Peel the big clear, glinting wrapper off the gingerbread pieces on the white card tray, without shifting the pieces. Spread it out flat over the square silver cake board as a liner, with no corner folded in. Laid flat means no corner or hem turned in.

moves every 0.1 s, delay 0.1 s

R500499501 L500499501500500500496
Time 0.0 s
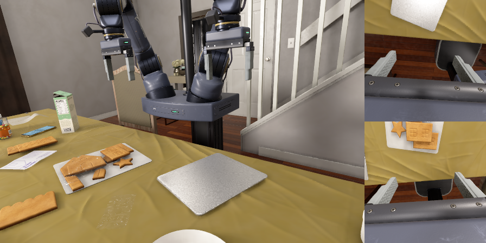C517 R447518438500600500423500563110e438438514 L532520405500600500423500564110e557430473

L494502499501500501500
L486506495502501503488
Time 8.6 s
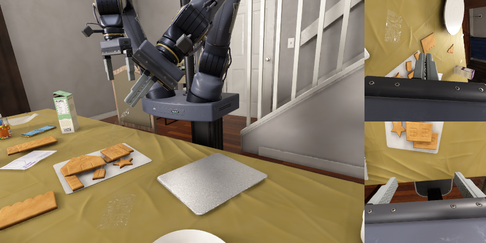C517 R447518438500600500423500563110e438438514 L472525365438568461431429485002e545441442

L547503492500474499500
L545509503499482500500
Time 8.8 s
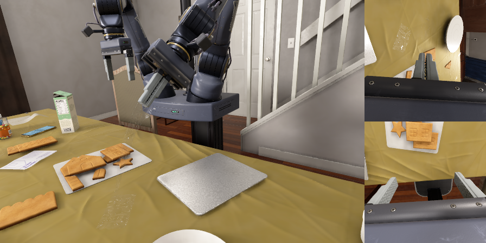C517 R447518438500600500423500563110e438438514 L481525362448568449435429471002e544439446

L540515514500490500500
L534518518
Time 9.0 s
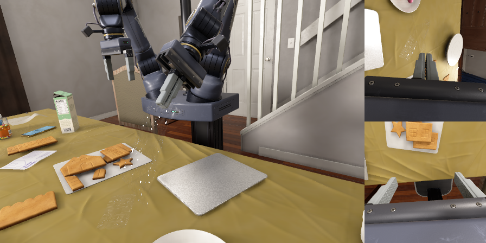C517 R447518439500600500423500563110e438438514 L490526361455568442440429462002e546437449

L526516519
L523515518
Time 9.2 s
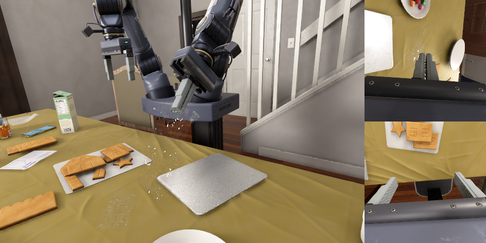C517 R447518438500600500423500563110e438438514 L497530364458568441442429460002e553438450

L522515518
L523517518
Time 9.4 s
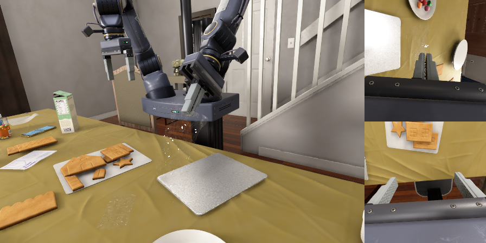C517 R447518438500600500423500563110e438438514 L502533368458569441441429460002e559440450

L524518518
L526521519
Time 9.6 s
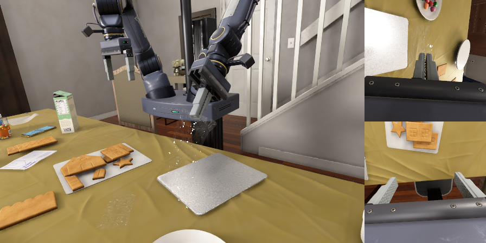C517 R447518438500600500423500563110e438438514 L507537371458569441441430460002e567442451

L527525520
L526528520e537526504
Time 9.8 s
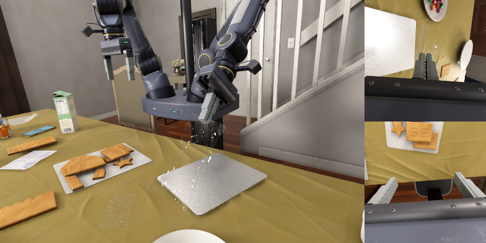C517 R447518438500600500423500563110e438438514 L512541374458569441441430460002e574446452

L524530519
L520529516
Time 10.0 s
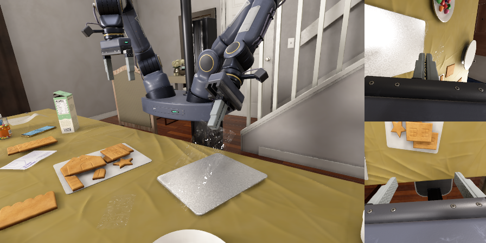C517 R447518438500600500423500563110e438438514 L518547378458569441441429460002e583452452

L517529513
L514529511
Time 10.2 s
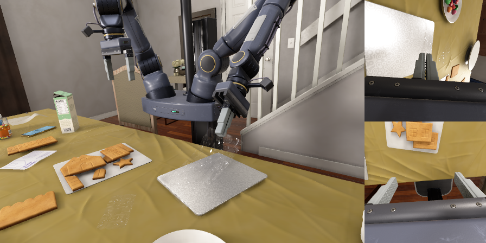C517 R447518438500600500423500563110e438438514 L522553381457568441441429460002e589458453

L511529510
L509526509
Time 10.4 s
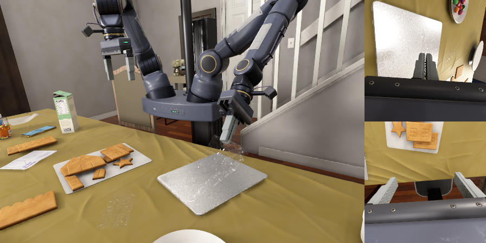C517 R447518438500600500423500563110e438438514 L525559383457568441441429460002e594464452

L508524508
L508520507
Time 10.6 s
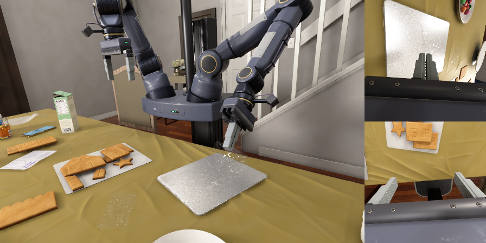C517 R447518438500600500423500563110e438438514 L527565385457568441441429460002e598470452

L509515507500499500500
L506507505
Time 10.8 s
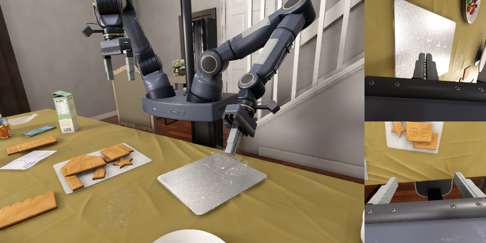C517 R447518438500600500423500563110e438438514 L529570386457568441441429460002e601475452

L503502503
hold
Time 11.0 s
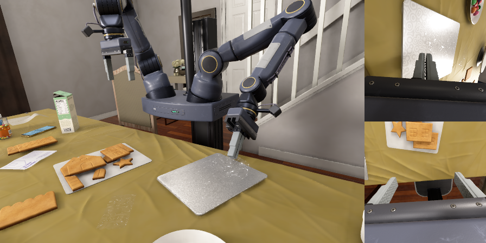C517 R447518438500600500423500563110e438438514 L531572387458568441442429460002e603478453

L500499501
hold
L499499501500500500513
hold
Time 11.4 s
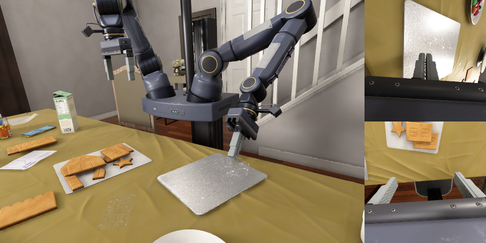C517 R447518438500600500423500563110e438438514 L531572387458569441442429460002e603478453

L500499501
hold
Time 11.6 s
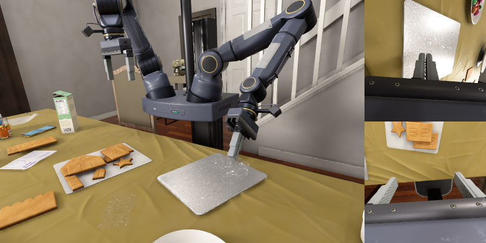C517 R447518438500600500423500563110e438438514 L531572387458569441442429460002e603478453

hold
hold
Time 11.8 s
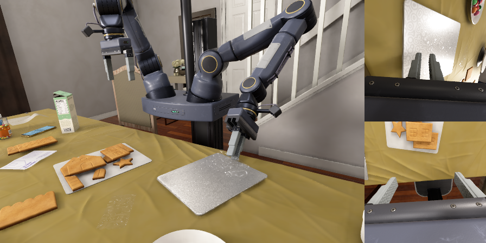C517 R447518438500600500423500563110e438438514 L531572387458569441442429460015e603478453

L502498502499500500503
L507495506
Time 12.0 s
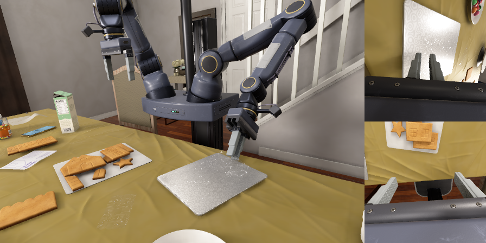C517 R447518438500600500423500563110e438438514 L531572387458569441442429460015e603478453

L511492510500500499510
L512488511501500498500
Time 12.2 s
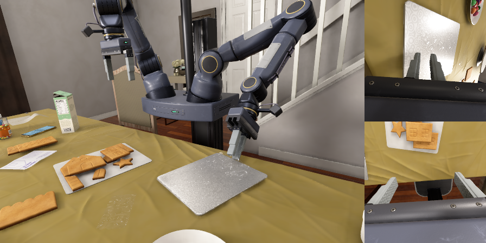C517 R447518438500600500423500563110e438438514 L532571387458568440442429460018e604477455

L510482509503501498530
L509472508506501496500
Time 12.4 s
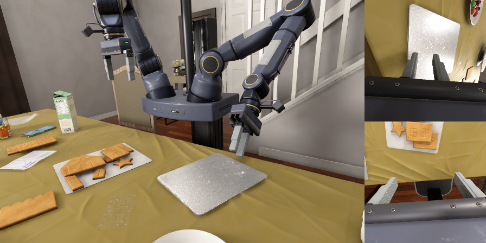C517 R447518439500600500423500563110e438438514 L534569390459569441441430460028e603474458

L508463507508500494540
L507457507510500493534
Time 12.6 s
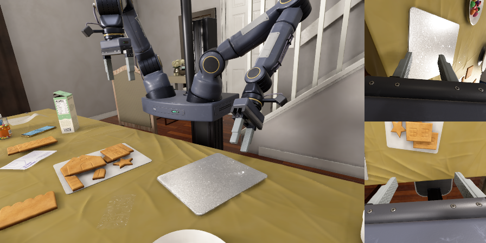C517 R447518438500600500423500563110e438438514 L537564391460572444439433458056e599464460

L506458507510500494540
L506463506509500494500
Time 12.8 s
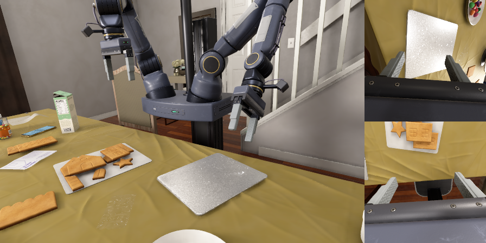C517 R447518438500600500423500563110e438438513 L538556392464578449436439453085e587449464

L504472505507500495500
L502485503
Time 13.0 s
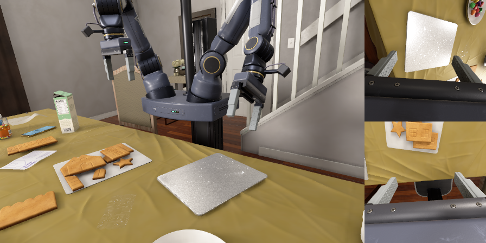C517 R447518439500600500423500563110e438438513 L539548393468583454433446449110e574439468

hold
hold
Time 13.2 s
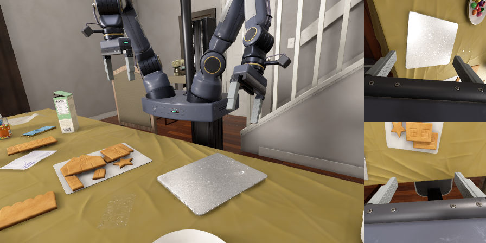C517 R447518438500600500423500563110e438438513 L540544394470585457432449448110e567435469

hold
hold
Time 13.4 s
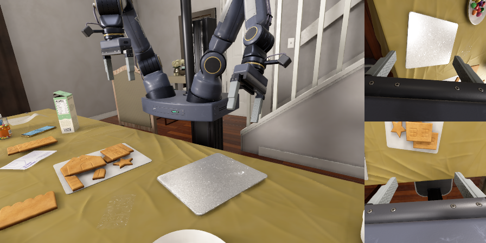C517 R447518438500600500423500563110e438438513 L540544394470585457432449448110e567435470

hold
hold
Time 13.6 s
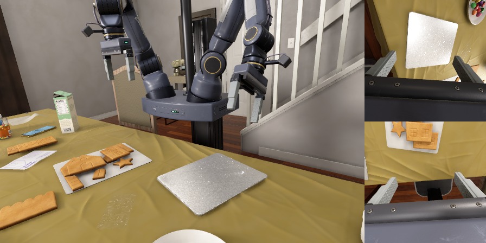C517 R447518438500600500423500563110e438438514 L540544394470585457432449448110e567435470

hold
hold
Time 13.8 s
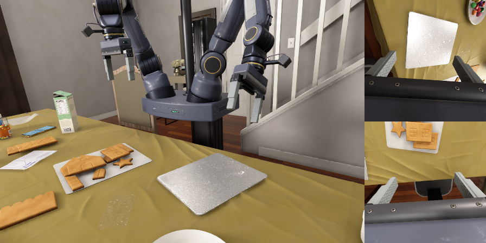C517 R447518438500600500423500563110e438438514 L540544394470585457432449448110e568435469

hold
hold
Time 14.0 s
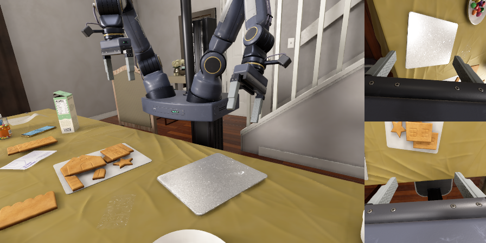C517 R447518438500600500423500563110e438438514 L540544394470585457432449448110e568435469

hold
hold
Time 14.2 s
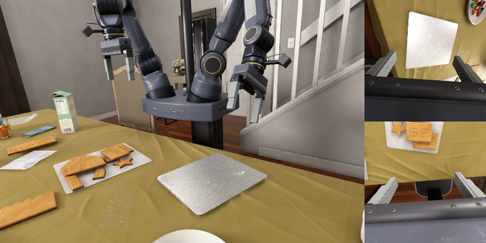C517 R447518438500600500423500563110e438438514 L540544394470585457432449448110e568435469

done
